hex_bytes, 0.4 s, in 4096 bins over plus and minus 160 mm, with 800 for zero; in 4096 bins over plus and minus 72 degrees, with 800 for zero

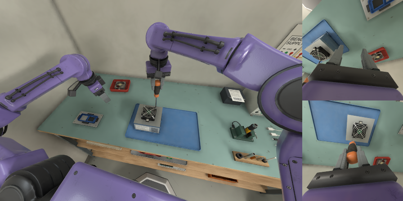R 28 349 381, 0 100 1, -99 0 -14, 29. L -248 430 390, 16 98 13, -63 0 77, 56. Base. Head 16 50. Camera 642, 0 77 64, 100 0 0

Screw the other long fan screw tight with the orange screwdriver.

7FE7F98018077FB986CD7800800800800800800689800800800800800
